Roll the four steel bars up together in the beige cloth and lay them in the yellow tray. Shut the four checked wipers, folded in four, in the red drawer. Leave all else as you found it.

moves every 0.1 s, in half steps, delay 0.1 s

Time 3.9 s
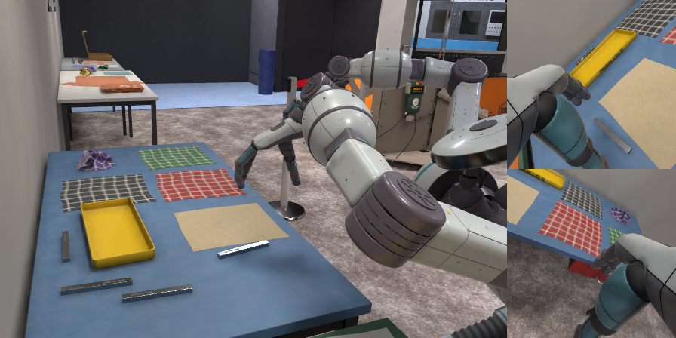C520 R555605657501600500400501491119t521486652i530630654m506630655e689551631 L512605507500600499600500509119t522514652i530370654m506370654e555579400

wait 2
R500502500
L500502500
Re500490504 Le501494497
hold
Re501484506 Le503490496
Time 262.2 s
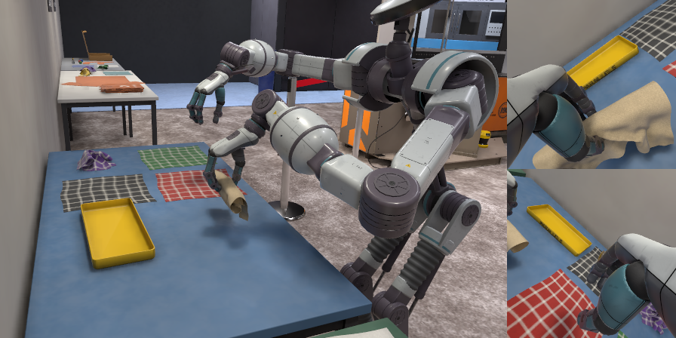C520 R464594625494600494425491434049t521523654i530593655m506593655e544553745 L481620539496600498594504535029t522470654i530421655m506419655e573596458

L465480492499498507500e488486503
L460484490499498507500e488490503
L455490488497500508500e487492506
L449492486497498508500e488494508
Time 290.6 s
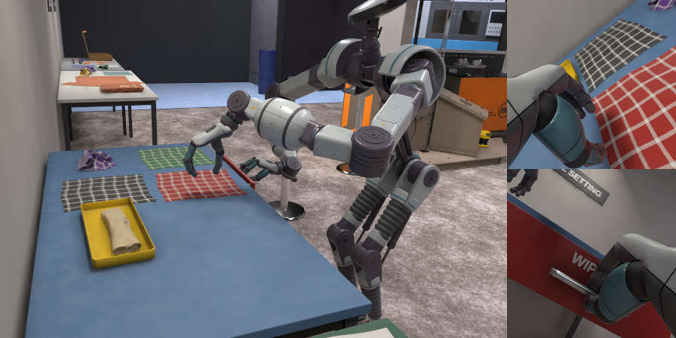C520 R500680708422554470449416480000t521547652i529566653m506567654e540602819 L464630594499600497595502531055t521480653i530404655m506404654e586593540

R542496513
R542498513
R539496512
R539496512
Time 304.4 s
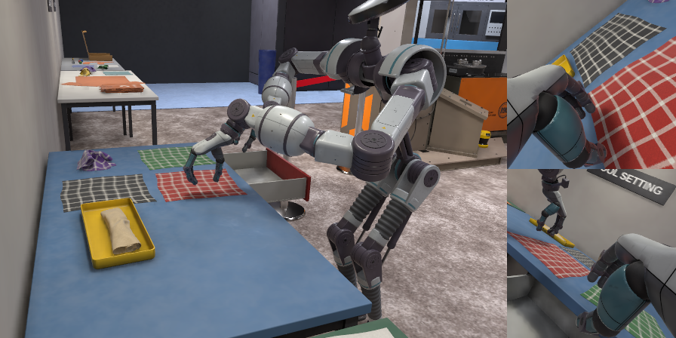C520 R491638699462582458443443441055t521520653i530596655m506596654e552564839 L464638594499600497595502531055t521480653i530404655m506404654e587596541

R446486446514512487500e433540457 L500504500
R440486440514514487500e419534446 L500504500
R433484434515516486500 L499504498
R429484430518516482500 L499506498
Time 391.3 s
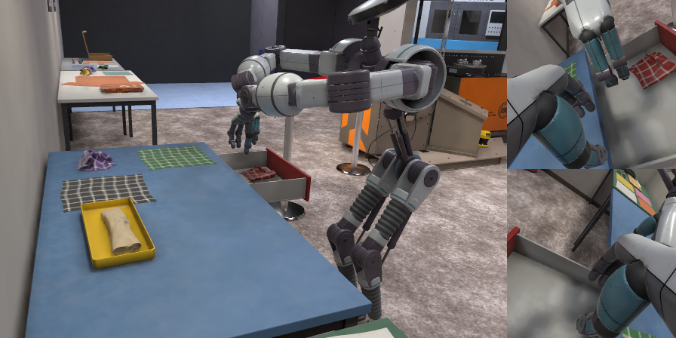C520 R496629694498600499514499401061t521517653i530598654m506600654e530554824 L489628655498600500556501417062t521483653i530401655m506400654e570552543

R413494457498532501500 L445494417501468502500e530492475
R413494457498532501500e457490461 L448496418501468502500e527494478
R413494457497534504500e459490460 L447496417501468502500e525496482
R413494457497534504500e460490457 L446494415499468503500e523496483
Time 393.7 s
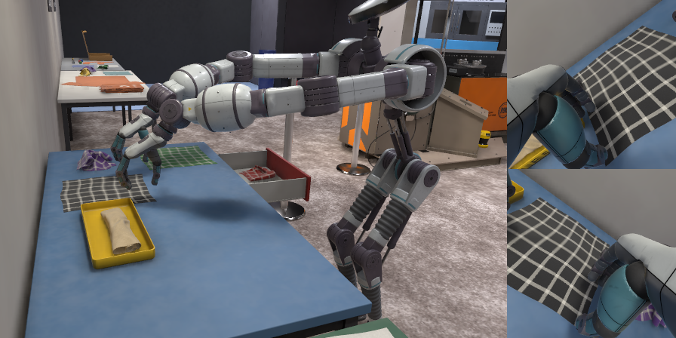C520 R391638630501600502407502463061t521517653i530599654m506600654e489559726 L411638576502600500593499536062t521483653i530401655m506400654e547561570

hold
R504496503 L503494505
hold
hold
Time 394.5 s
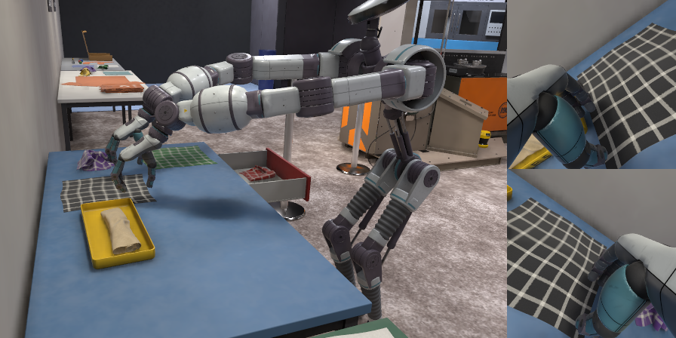C520 R390638630499600502407500464061t521517653i530599654m506600654e489559725 L410638575501600498593500536062t521483653i530401655m506400654e546561570

hold
hold
B503500500
B514498499
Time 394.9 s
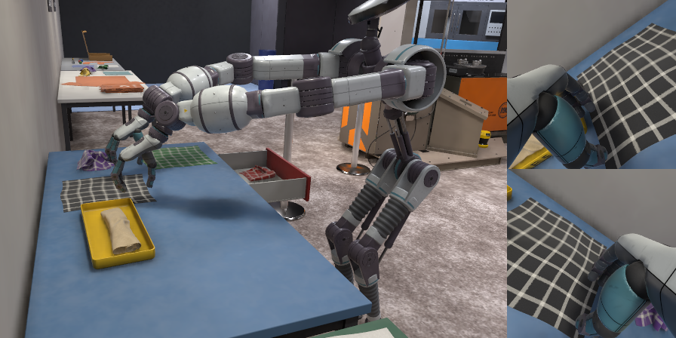C520 R390638630499600502407499464061t521517653i530599654m506600654e488559725 L410637576501600498593500536062t521483653i530401655m506400654e546561570

B529495497
B541493496
R487518500501500497500 B544493496
R491512500 B537494497
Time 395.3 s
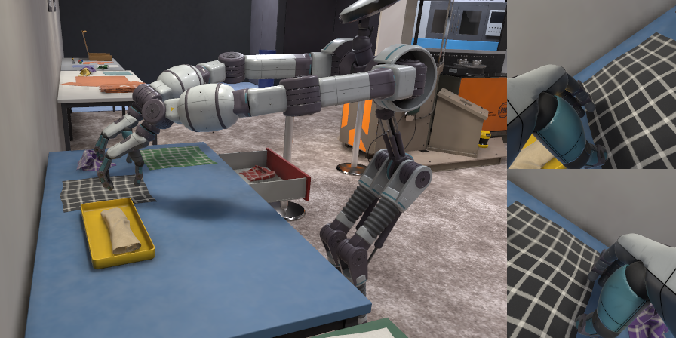C520 R374639629499600502406500465061t521517653i530599654m506600654e474559723 L393638575501600498594500535062t521483653i530401655m506400654e530561568

B522496498
hold
hold
hold
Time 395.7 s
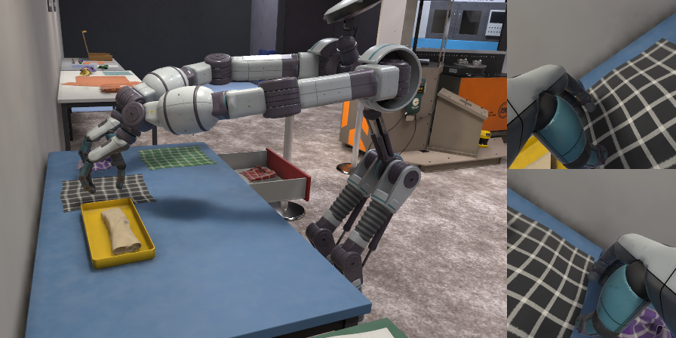C520 R369638629499600502406500465061t521517653i530599654m506600654e468559722 L388637574501600498594500535062t521483653i530401655m506400654e524561567

hold
hold
hold
hold
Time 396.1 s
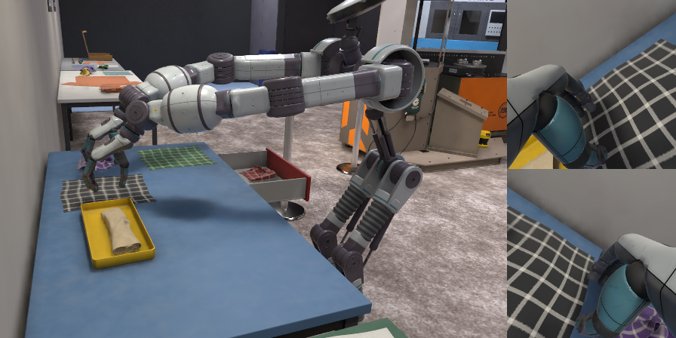C520 R368639629499600502406500465061t521517653i530599654m506600654e468559723 L387639574501600498594499535062t521483653i530401655m506400654e524561567

hold
hold
hold
R499514494 L498514492
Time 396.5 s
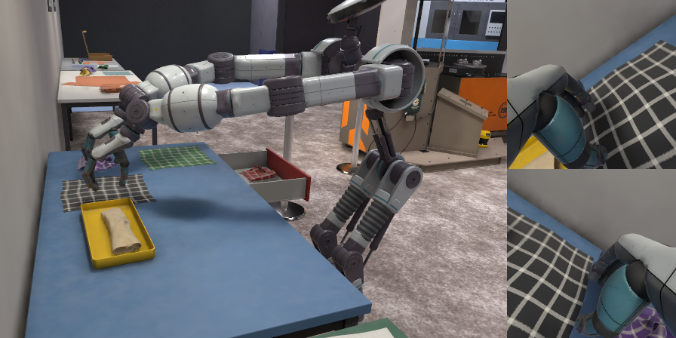C520 R369638629499600502406500465061t521517653i530599654m506600654e468559723 L388637574501600498594500535062t521483653i530401655m506400654e524561567

R500522487500498500500 L500522487500498500500
R503524483 L504522485
R502520486500498500500 L506520484500498500500
R501518488500498500500 L505520487500498500500
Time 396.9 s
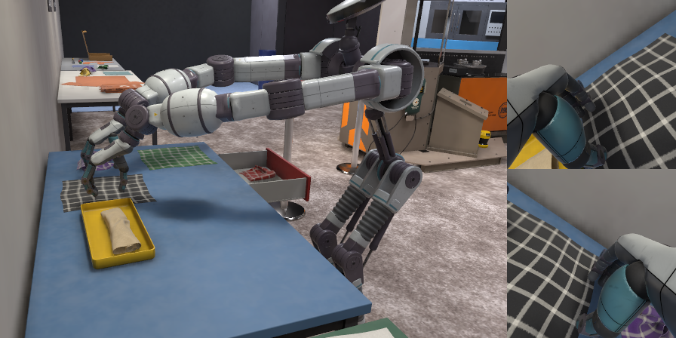C520 R369643626499600502407500464061t521517653i530599654m506600654e469562719 L389642571501600498593500536062t521483653i530401655m506400654e525563566

R502520490500498500500 L502520490500498500500
R501518493 L500516496
R499514498 L501514497
R498510501 L500512500
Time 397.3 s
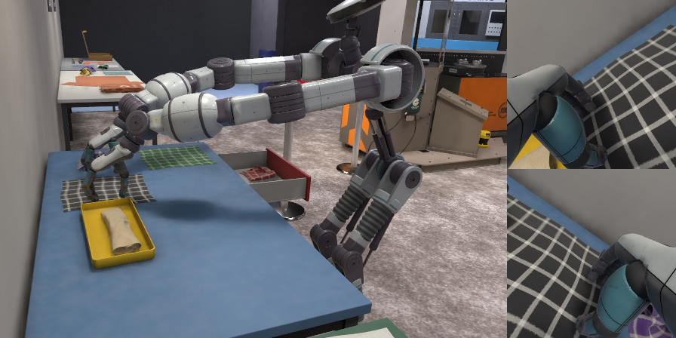C520 R370646625499600502407500463061t521517653i530599654m506600654e469565717 L389646570501600498593500537062t521483653i530401655m506400654e525566567

R501510502 L500510500
R500506500 L501506502
hold
R500500500
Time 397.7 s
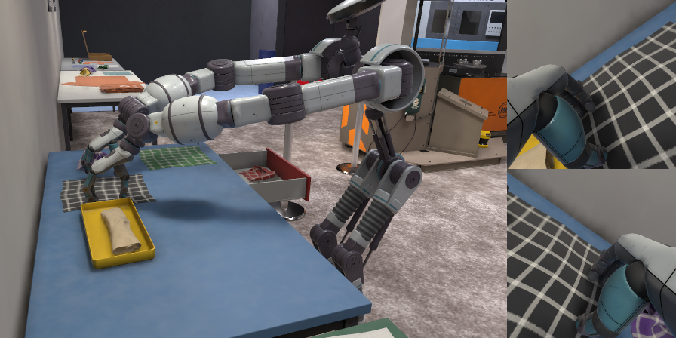C520 R370648625499600502407500463061t521517653i530599654m506600654e469566717 L389647570501600498593500537062t521483653i530401655m506400654e525566567

hold
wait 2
R501498502
R501496502 L501498502
L501496502
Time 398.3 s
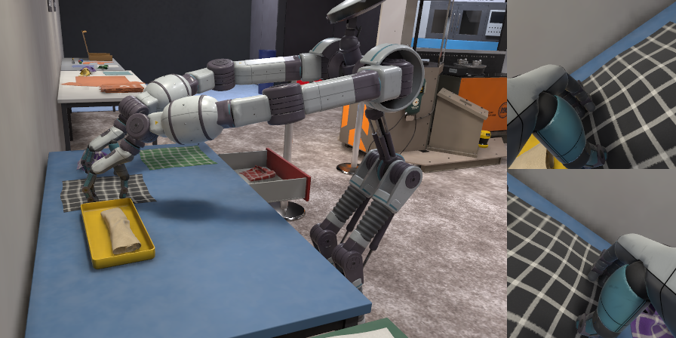C520 R370647625499600502407500463061t521517653i530599654m506600654e469565718 L389647570501600498593500537062t521483653i530401655m506400654e525566567

hold
hold
hold
R500504500 L500504500
R500506500 L500506500
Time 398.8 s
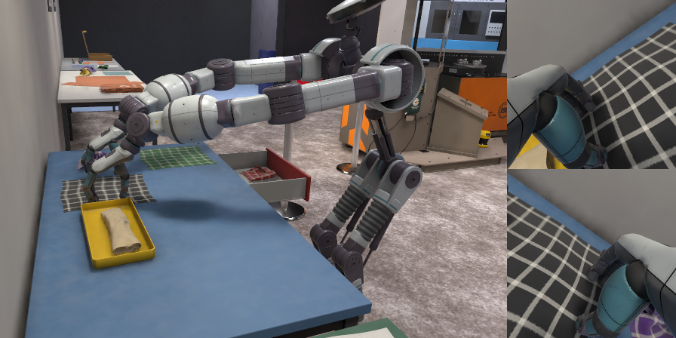C520 R370648625499600502407500463061t521517653i530599654m506600654e469565718 L389647570501600498593500537062t521483653i530401655m506400654e525566567

R500508500 L500506500
R500506500 L500506500
R500508500 L500506500
R500506500 L500506500
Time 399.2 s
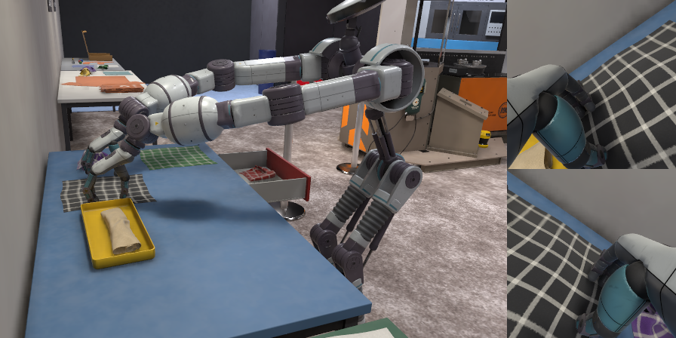C520 R370649625499600502407500463061t521517653i530599654m506600654e469566717 L389648570501600498593500537062t521483653i530401655m506400654e525567567

R500504500
R500502500
hold
hold
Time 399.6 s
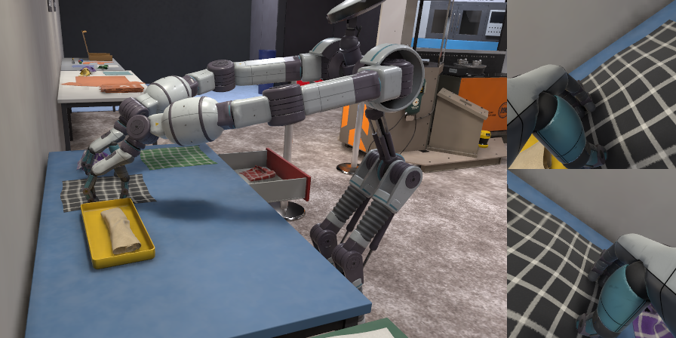C520 R370650625499600502407500463061t521517653i530599654m506600654e469567717 L389648570501600498593500537062t521483653i530401654m506400654e525567567

R500502500 L500504500500500500500i499500500
Lm500501501
R500502500
hold
L500506500
Li501500500
hold
R499502498
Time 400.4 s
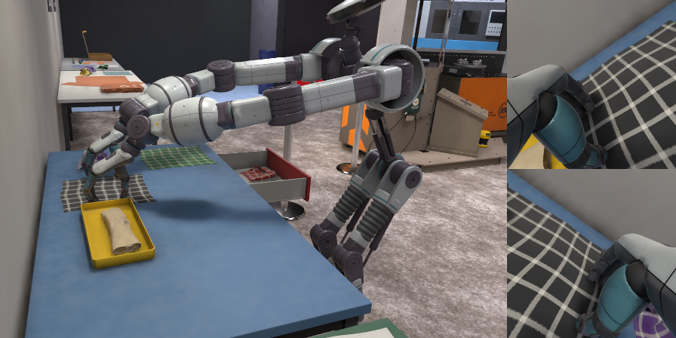C520 R370650625499600502407500463061t521517653i530599654m506600654e469567717 L389648570500600498593501537062t521483653i530401654m506401655e525567567

R499504498
hold
Lm501500500
R498500501
Lm500499500
hold
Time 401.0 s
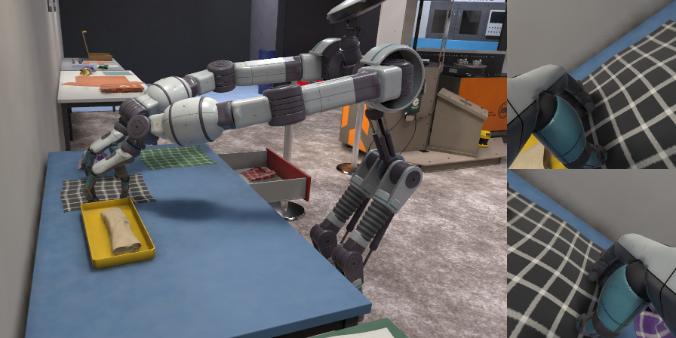C520 R370650625499600502407500463061t521517653i530599654m506600654e469567717 L389648570500600498593501537062t521483653i530401654m506401654e525567567

R500502500
R500504500 Li499500500
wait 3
Rt500499500
Lt500501501
R499504498 Li500500501
R499506498
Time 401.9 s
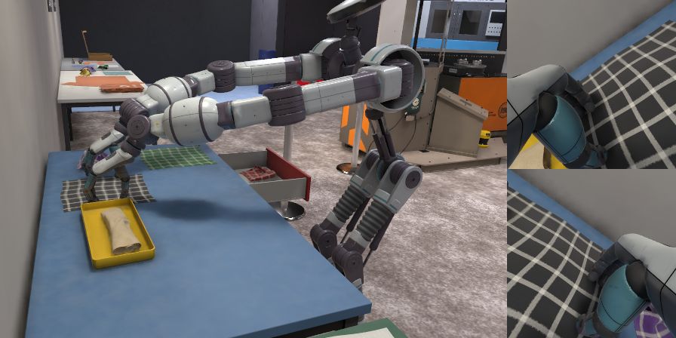C520 R370650625499600502407500463061t521517653i530599654m506600654e470567717 L389648570500600498593501537062t521483653i529401654m506401654e525567567

Lt500501500i501500500
L499506498
Lm500500501
Rt501499501m500499501
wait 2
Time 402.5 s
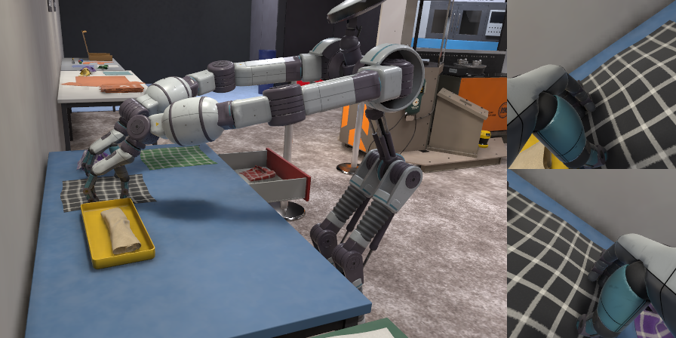C520 R370650625499600502407500463061t521517654i530599654m506599655e470567717 L389648570500600498593501537062t521484653i530401655m506401655e525567567

R498506501 Lm500499500
Lt500500499
Rt501499500
Rt500503500i500497501m500496500 Lt500497500i500503500m500503500
Rt500505499i500495500m500494499 Lt500495500i500505500m500505500
hold
Rt500505500i500494500m500495500 Lt500496500i500505500m500505500
Rt500504500m500496500 Lt500496500i500505500m500505500
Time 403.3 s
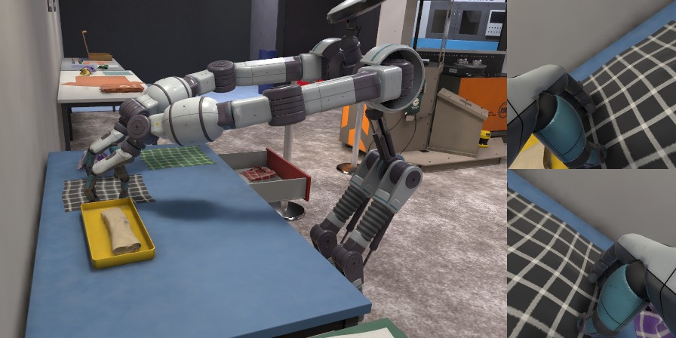C520 R370650625499600502407500463053t521520653i529594654m506593654e470567717 L389648570500600498593501537054t521479653i530405655m506405654e525567567

Rt500504500i500495500m500496500 Li500505500m500505500
Rt500505500i500494500m500495500 Lt500496500i500505500m500505500
Ri500494500m500495500 Lt500496500i500505500m500505500
Rt501505500i500495500m500496500 Lt500496500i500505500m500505500
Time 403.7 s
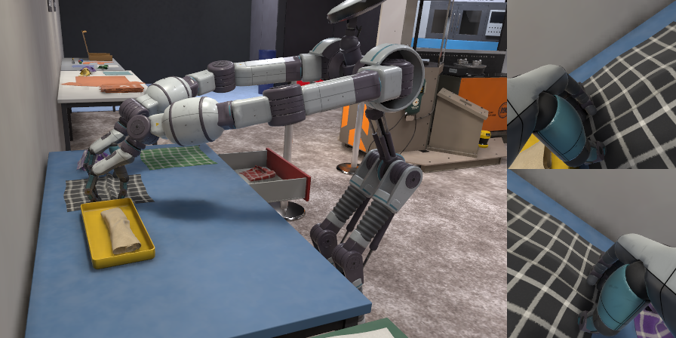C520 R370650625499600502407500463043t521524653i529587655m506588654e470567717 L389648570500600498593501537044t522476653i530410655m506411654e525567567

Rt501505500i500494500m500495500 Lt500496500i500505500m500505500
Rt500505500i500494500m500495500 Lt500496500i500505500m500505500
Rt500505500i500494500m500495500 Lt500496500i500505500m500505500
Rt500506500i500494500m500495500 Lt500496500i500505500m500505500
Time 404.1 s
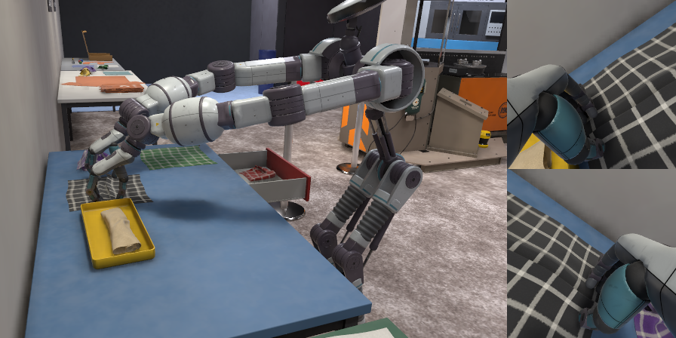C520 R370650625499600502407500463033t521528653i529580655m506582654e470567717 L389648570500600498593500537034t522471653i530416655m506418654e525567567

Rt500506500i500494500m500495500 Lt500495500i500505500m500505500
Rt500506500i500494500m500495500 Lt500495500i500505500m500505500
Rt500506500i500493500m500495500 Lt500495500i500505500m500505500
Rt501507499i500493499m500495500 Lt500495500i500505500m500505500
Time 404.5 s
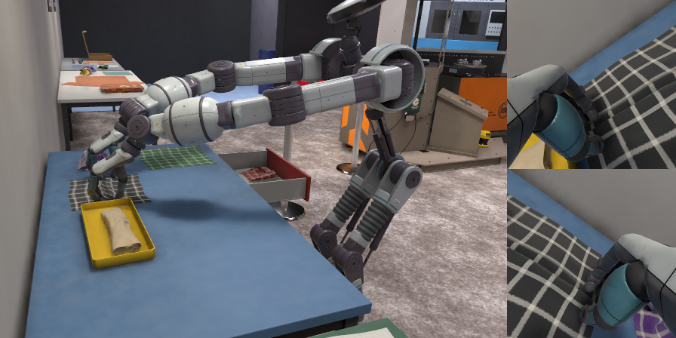C520 R370650625499600502407500463021t521533654i529573655m506576654e470567717 L389648570500600498593500537023t522466653i530422655m506424655e525567567

Rt501507499i500493499m500495500 Lt500495500i500505500m500505500
Rt500506500i500494500m500495500 Lt499495500i500505500m500505500
Rt500505500i500495500m500495500 Lt499494500i500506500m500505500
Rt500506500i500493499m500495500 Lt499494500i500506500m500505500
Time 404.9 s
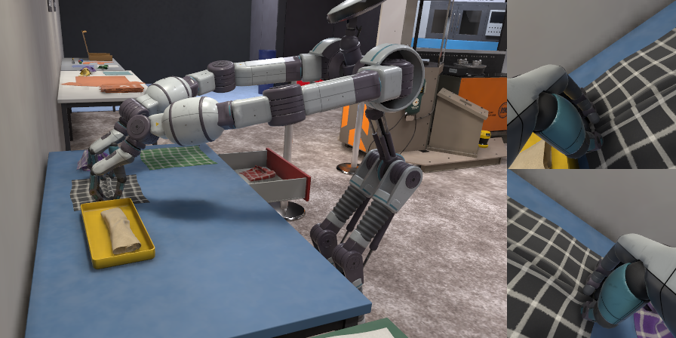C520 R370650625499600502407500463009t521538654i529567656m506569655e470567717 L389648570500600498593500537012t522461654i530428655m506430655e525567567

Rt500502499i500496499m500495500 Lt500493499i500507499m500506499
Rm500495500 Lt500498499i500503499m500506499
Rm500495500 Lm500505500
Rt501515497i500489496m500498498 Lt500497499i500502499m500502500
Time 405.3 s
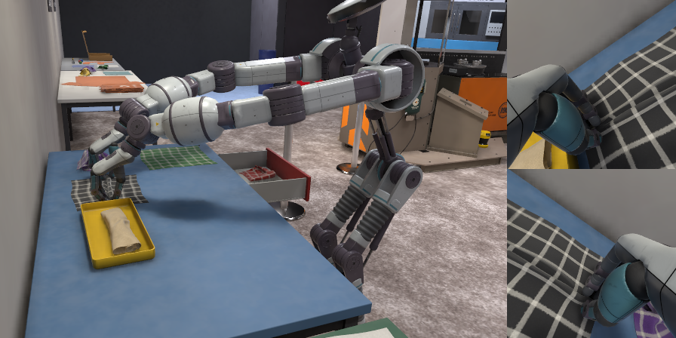C520 R370650625499600502407500463007t521538654i530567656m506563655e470567717 L389648570501600498593500537005t521459654i530431655m506436654e525567567

Rt502527492i499481493m500496496 Lt501487496i499508497m500502498
Rt503533488i499478490m501493495 Lt502475492i499515494m500505496
Ri499478490 Lt504467487i499521491m501508495
Rt504531488i499478490m501492496
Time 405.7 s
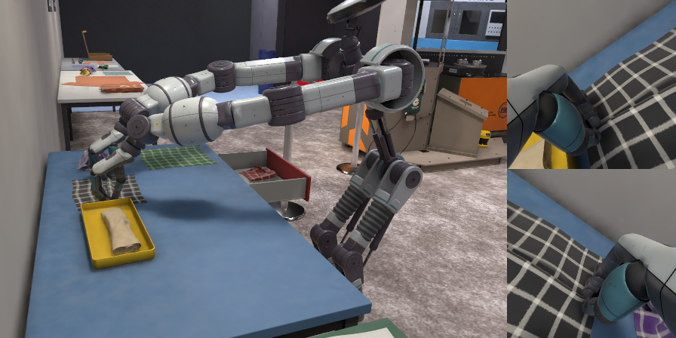C520 R370650625499600502407500463000t521544653i529562655m506562653e470567717 L389648570501600498593500537000t521454652i530435654m506437654e525568567

hold
Rt504531487i499477489m500491495 Li495516493
Rt503532487 Lm500509495
hold
Ri497478490 Lt504471488i496516493
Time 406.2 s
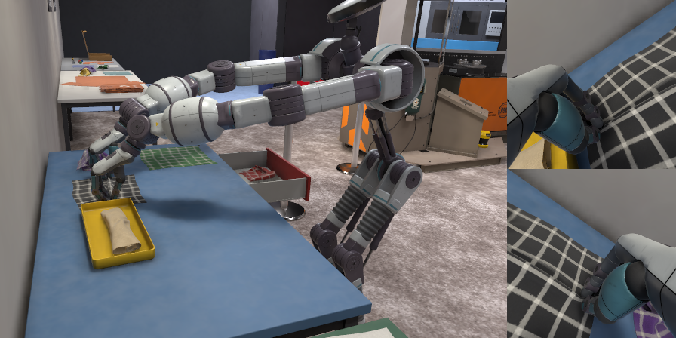C520 R370650625499600502407500463000t522545653i532562655m506562653e470567717 L389648571501600498593500537000t521453652i533438653m506437653e525567567

Li496516492m500510496
Rt503528489i497481492m500493497 Lt503474489i496514493m500507496
Rt502511496i499499498m499506500 Lt502491496i497500498m500494499
Rt500489500i499521501m499522501 Lt501514500i499485500m500478501
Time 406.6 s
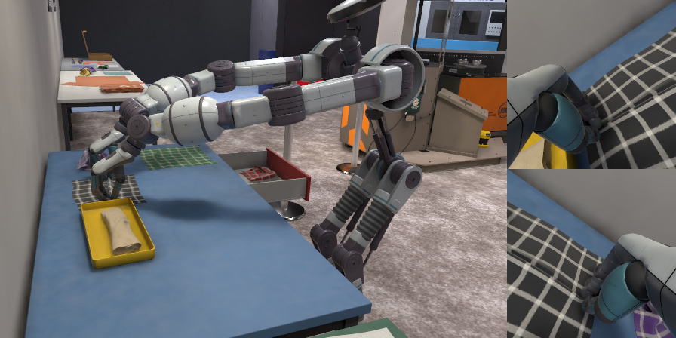C520 R370650625499600502407500463000t521545652i531563655m506565653e470567717 L389648571501600498593500537000t521452652i531435653m506433653e525567567

Rt500479501i500527501m500529502 Lt501524501i499478501m500474501
Rt500476501i499525500m500522501 Lt500526502i499476501m500479501
Rt500481500i499523499 Lt500521501i500482501m500487500
Rt500489499i499516497m500504499 Lt500513500i500489500m500492500
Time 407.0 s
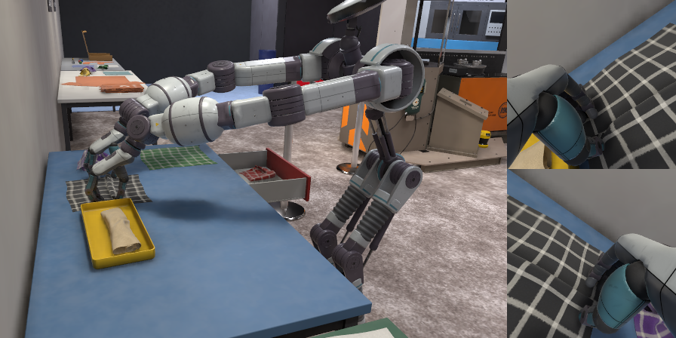C520 R370650625499600502407500463050t521522653i529593654m506591654e470567717 L389648570501600498593500537049t521479653i530410654m506408654e525568567

Ri500511498 Lt500508500i500493500
Ri500498501 Lt500503500
Rt501508500i500496502m500499500 Lt500492500i500501500
Rt501522498i500488500m500495499 Lt501479498i500509499m500504499
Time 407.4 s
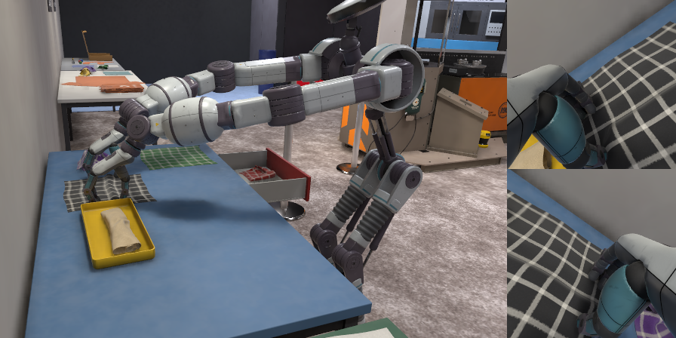C520 R370651625499600502407500463054t521519652i529596654m506592654e470567717 L389648570501600498593500537056t521482653i530406654m506405654e525568567

Rt502533494i500484498m500491498 Lt502469495i500517498m500509499
Rt502529493i500483497m500491498 Lt503468492i500518496m500510498
Rt501515496i500490498m500492499 Lt502482496i500512498m500508499
Rt500500501i500498500m500496500 Lt500497500i500504500m500505500
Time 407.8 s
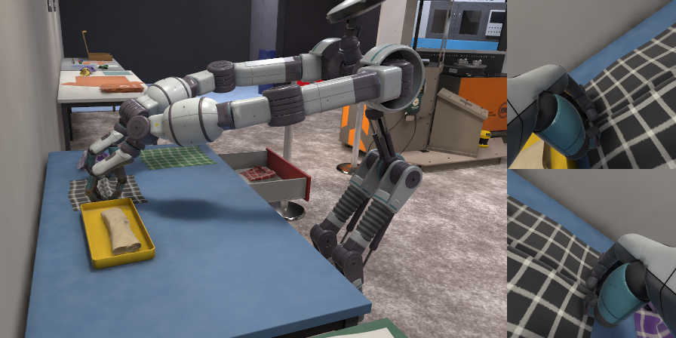C520 R370651625499600502407500463008t523552647i529580652m506582652e470567717 L389649570501600498593500537008t524448647i530424651m506415652e525568567

Rt499492504i500502501m500498501 Lt499508504i500498502m500502501
Rt499491504i500503501 Lt498509504
Rt499492503i501503501m500500501 Lt499508503m500501501
Rt499495502m500500501 Lt499505502i500498501
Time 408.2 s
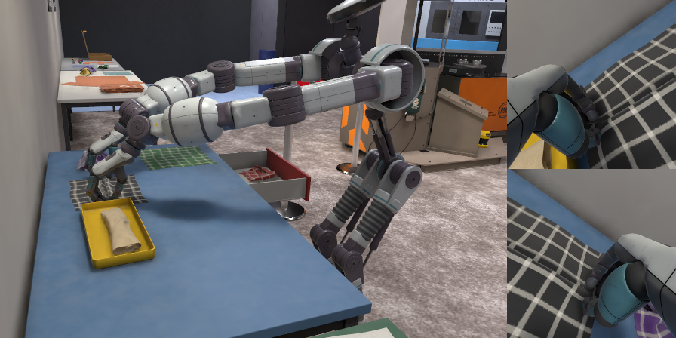C520 R370651625499600502407500463017t522543651i529582653m506580653e470567717 L389649570501600498593500537016t522456651i530423653m506417653e525568567

Rt500496501i500503501 Lt500504501i500498501
Rt500496501
Ri500502501 Lt500503501
Rt500497501i500502501 Li500498501
Rt500497501 Lt500503501
hold
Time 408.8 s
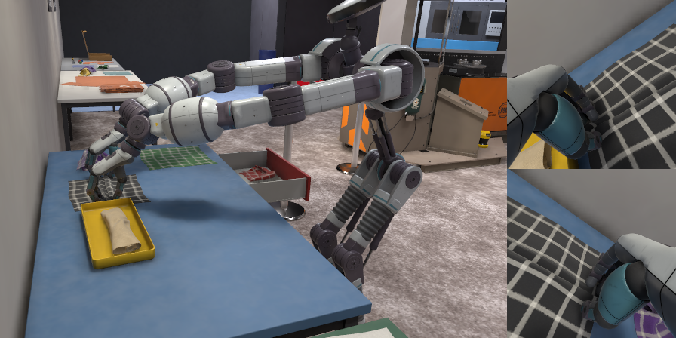C520 R370650625499600502407500463023t522538652i530584654m506580654e470567717 L389648570501600498593500537020t522460652i530421654m506418654e525568567

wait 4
Rt500496501i500503501m500502501 Lt500503501i500497501m500498501
Rt500491501i500506501m500508501 Lt500510501i500492501m500493501
Rt500484501i500510501m500514501 Lt500516501i500486501m500488501
Rt500484500i500510500m500513500 Lt500517500i500485500m500488500
Rt500486500i500508500 Lt500514500i500487500
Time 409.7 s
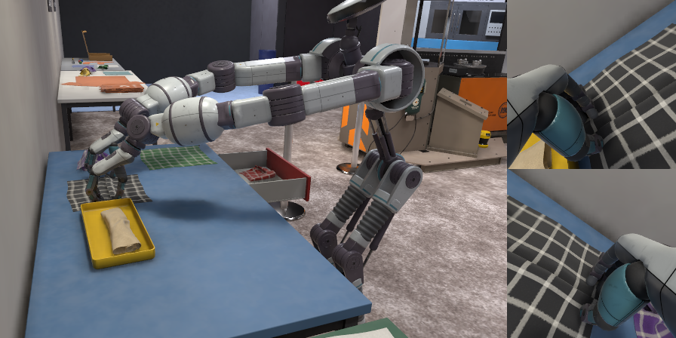C520 R370650625499600502407500463042t521528653i530591655m506591655e470567717 L389648570501600498593500537041t522472654i530412655m506409655e525567567

Rt500490500i500505500m500504500 Lt500510499i500491499
Ri500504500 Li500494499
Rt500496500
Lt500501500
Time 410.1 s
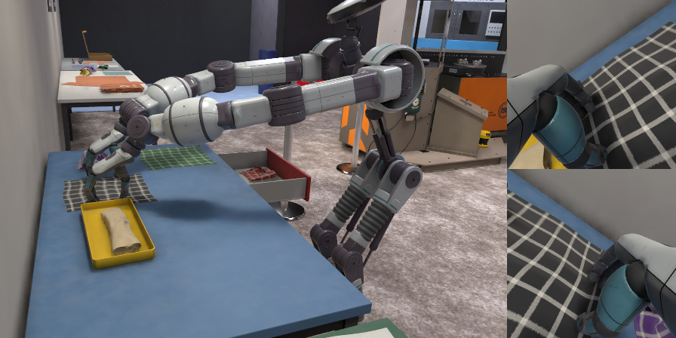C520 R370650625499600502407500463058t521518653i530598655m506596655e470567717 L389648570500600498593500537060t521483653i530401654m506404654e525568567

Lt500499500
Rt501500500m501500500 Lt500491500i500504501m500502500
Rt500505500i500497500m500498500 Lt501485499i500509500m500504499
Rt501510499i500494499m500497499 Lt501482498i500511499m500505499
Rt501512499i500493499m500496499 Li500509499m500505499
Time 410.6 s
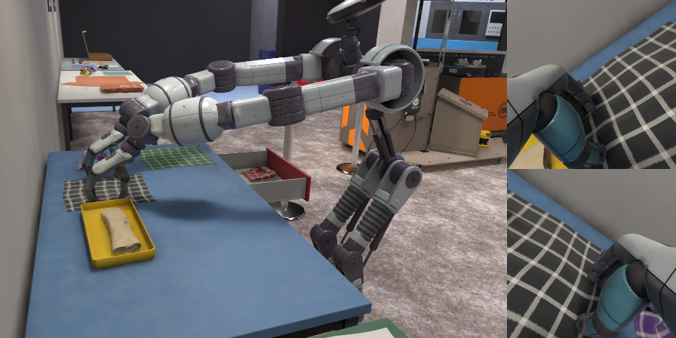C520 R370650625499600502407500463056t521519653i530597655m506595654e470567717 L389648570500600498593500537046t522473652i530406654m506407654e525568567

Lt500496500i500504500m500504500
Rt500503500m500498500 Lt499502501m500503501
Rm500498500 Lt499504502i500500501m500502501
Rt499498501 Lm500502501
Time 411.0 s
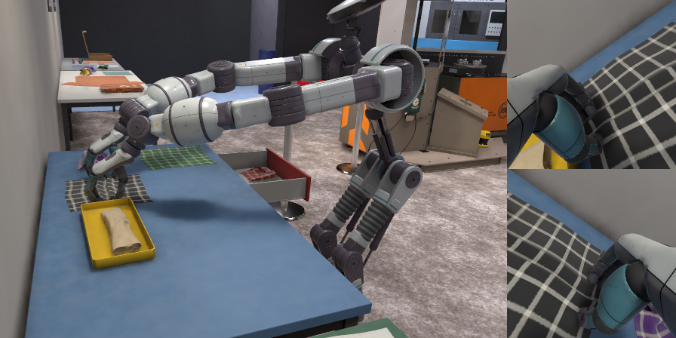C520 R370650625499600502407500463042t522528653i530592654m506590654e470567717 L389648570500600498593500537035t522468653i530412654m506413654e525568567

Ri500500501m500499501 Lm500502500
Li500501500m500502500
Ri500499500m500499500 Lm500502500
Rt500499500m500498500 Lt500501500
Ri500499500
Rt500497500i500501500m500501500 Lt500504500i500498500m500497500
Rt500492500i500507500m500508500 Lt500512501i500491501m500489501
Rt500487500i500511500m500513500 Lt500519500i500485500m500482500
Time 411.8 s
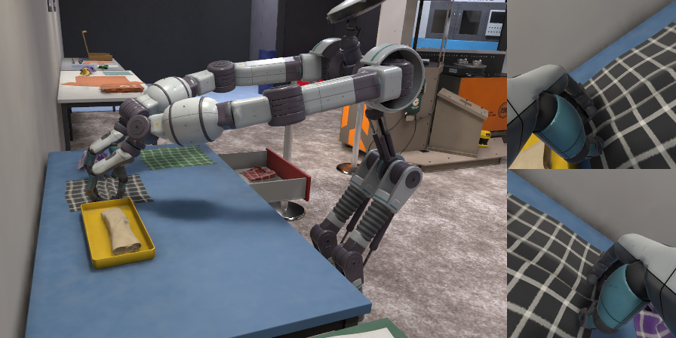C520 R370650625499600502407500463043t521527653i530591654m506589654e470567717 L389648570500600498593500537037t521470653i530411654m506413654e525568567

Rt500487500i500511500m500512500 Lt500518500i500484500m500483500
Rt500489500i500508500m500509500 Lt500514500i500487500m500487500
Rt500491500m500507500 Li500491500m500491500
Ri500501500 Lt500503500
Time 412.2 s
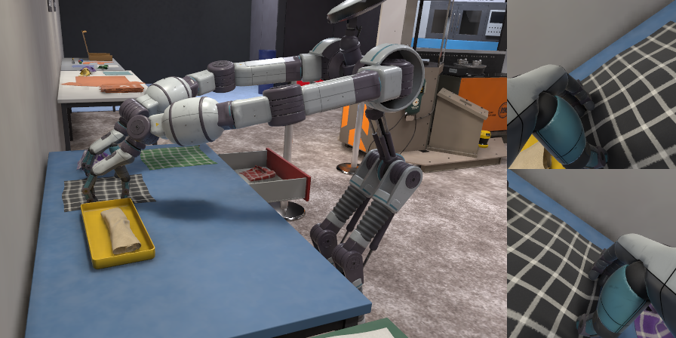C520 R370650625499600502407500463069t521514653i530604654m506603654e470567717 L389648570500600498593500537077t521491653i530393655m506393654e525567567

Rt500494500 Lt500499500
Lt500497500i500499500m500499500
Rm500502501 Lt500492500i500505500m500502500
Rt500497501 Lt501487500i500509500m500505500
Rt501498501m500501501 Lt501486499i500510500m500506500
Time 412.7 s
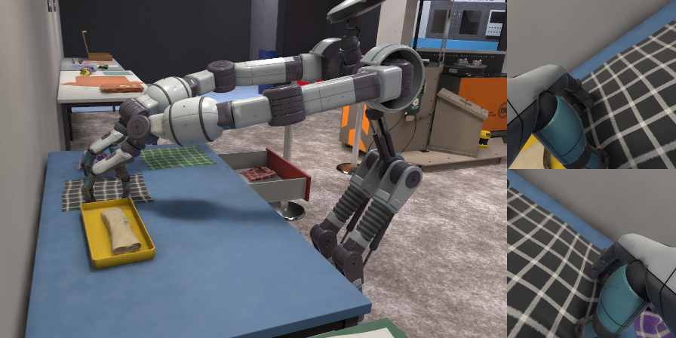C520 R370650625499600502407500463073t521510653i530604654m506605654e470567717 L389648570501600498593500537073t521487653i530394654m506393654e525567567

Rt500502500i500498500 Li500507500m500506500
Rt500508500i500495501m500498500 Li500505500m500505500
Rt501515499i500491500m500496499 Lt500499500m500505500
Rt501519498i500489499m500494499 Lt499501501
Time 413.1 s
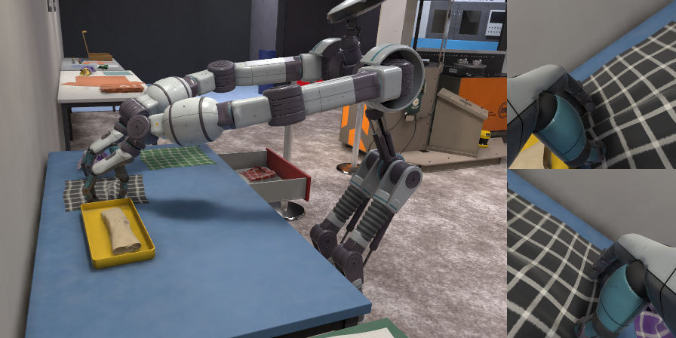C520 R370650625499600502407500463068t521514653i530601655m506604655e470567717 L389648570500600498593500537053t522475652i530402654m506400654e525568567

Rt501512499i500493499m500494499
Rt500505500i500496500m500494500 Li500502500m500502500
R499502498t500500501m500495500 L500502500
R500498500t500498500e498490501 L500498500m500502500
